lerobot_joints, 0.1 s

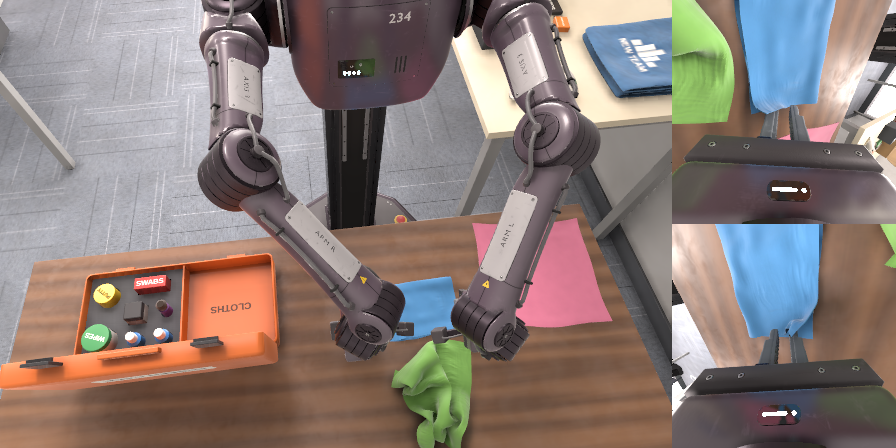R joints 88 4 -128 58 -69 35 55, 479 -84 26, -38 0 -93, 93 0 -38, 15. L joints 87 2 -141 48 -72 54 -138, 474 147 27, -53 0 -85, -85 0 53, 15. Torso joints 764. Base. Camera 770 -135 939, -50 5 -86, 12 99 -2
{"right_j1.pos": 87.8, "right_j2.pos": 4.0, "right_j3.pos": -127.7, "right_j4.pos": 58.5, "right_j5.pos": -68.7, "right_j6.pos": 35.1, "right_j7.pos": 54.7, "right_grip.pos": 13, "left_j1.pos": 86.9, "left_j2.pos": 1.6, "left_j3.pos": -141.1, "left_j4.pos": 48.4, "left_j5.pos": -71.6, "left_j6.pos": 53.6, "left_j7.pos": -137.9, "left_grip.pos": 14, "t1.pos": 764.2, "forward.pos": 0.0, "left.pos": 0.0, "turn_left.pos": 0.0}

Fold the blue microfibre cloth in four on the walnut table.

{"right_j1.pos": 87.8, "right_j2.pos": 3.9, "right_j3.pos": -127.8, "right_j4.pos": 58.3, "right_j5.pos": -68.7, "right_j6.pos": 35.3, "right_j7.pos": 54.6, "right_grip.pos": 13, "left_j1.pos": 87.0, "left_j2.pos": 1.5, "left_j3.pos": -141.4, "left_j4.pos": 48.2, "left_j5.pos": -71.7, "left_j6.pos": 54.0, "left_j7.pos": -138.0, "left_grip.pos": 14, "t1.pos": 764.2, "forward.pos": 0.0, "left.pos": 0.0, "turn_left.pos": 0.0}
